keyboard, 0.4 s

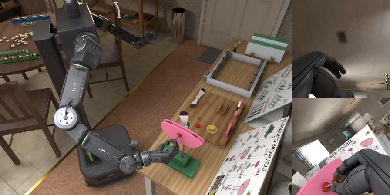R 80 760 508, 64 4 77, 77 -15 -62, 8, tips 14 27 105, 20 46 106, 5 48 105, -9 36 47, -18 35 43. L 23 760 1333, 53 0 -85, -39 89 -24, 36, tips 13 -15 105, 20 -64 106, 5 -64 106, -8 -34 55, -18 -33 50. Base. Camera 981, -3 70 71, 100 4 0

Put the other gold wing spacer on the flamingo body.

R> d7 f1 w8 x8 L> x1
